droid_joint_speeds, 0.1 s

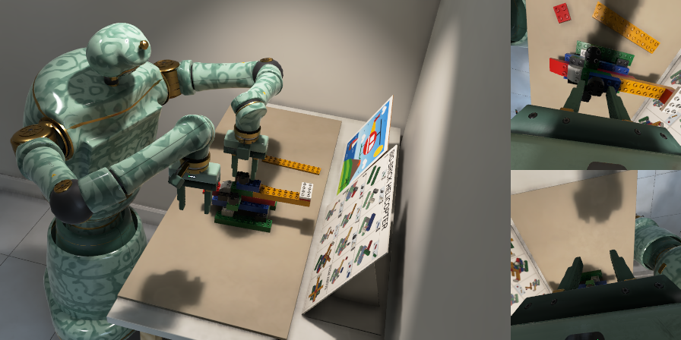R joints 118 28 -76 96 -131 138 84, 527 -119 201, 1 0 -100, -92 -40 -1, 50. L joints 119 31 -85 103 144 -122 48, 511 115 152, 0 0 -100, 92 40 0, 40. Torso joints 168. Base. Camera 1162 -914 1084, -41 69 -60, 83 56 7

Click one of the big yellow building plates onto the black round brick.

[0.00, 0.00, 0.00, 0.00, 0.00, 0.00, 0.00, 0.54, 0.31, 0.05, -0.09, -0.07, 0.28, -0.06, 0.20, 0.61, 0.000, 0.000, 0.000, 0.00]
